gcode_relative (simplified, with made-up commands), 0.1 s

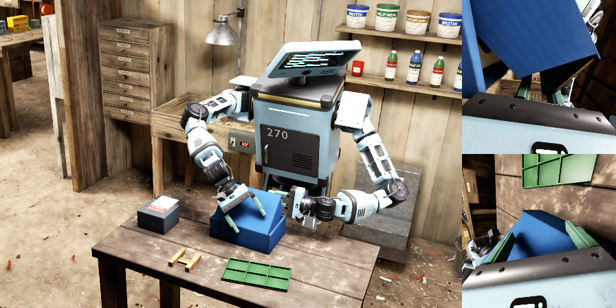R 580 29 107, 4 67 -74, 43 -68 -59, 102. L 430 50 136, 8 -100 2, -11 1 99, 27. Base. Camera 1999 573 1032, -84 -37 -40, -42 91 4

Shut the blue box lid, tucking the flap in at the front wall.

T1 G91 G1 X-0.2 Y0.0 Z-0.1 A0.3 B-0.8 C-0.4 S102.3
T2 G91 G1 X-0.9 Y0.0 Z-1.4 A0.3 B6.9 C0.5 S26.7
